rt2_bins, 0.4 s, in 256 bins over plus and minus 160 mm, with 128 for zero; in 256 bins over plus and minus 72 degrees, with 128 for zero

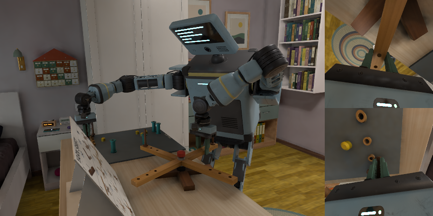R 477 -634 44, -2 -1 -100, 86 -51 -1, 9. L 405 54 58, 0 1 -100, -20 -98 -1, 32. Base. Camera 1341 469 482, -81 -54 -22, -55 84 -3

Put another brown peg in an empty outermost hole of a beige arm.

0 130 164 154 128 128 128 255 135 150 128 128 128 107 202 128 128 128
